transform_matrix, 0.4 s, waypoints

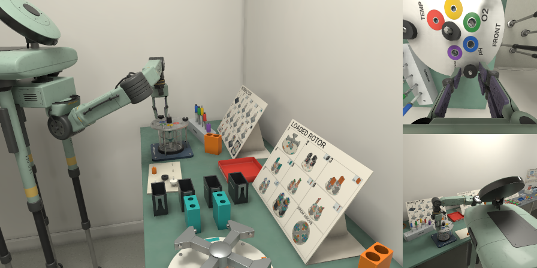R 514 339 181, 0 0 -100, -91 -42 0, 37. Base. Camera 985 -1035 624, -18 91 -36, 98 18 -3
matrix: 0.416 -0.909 0.001 0.514 -0.909 -0.416 -0.002 0.339 0.002 0.000 -1.000 0.181; gripper: 0.037
base: 0.000 0.000 0.000

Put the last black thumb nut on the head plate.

matrix: 0.603 -0.798 0.002 0.518 -0.798 -0.603 0.000 0.296 0.002 -0.002 -1.000 0.219; gripper: 0.040
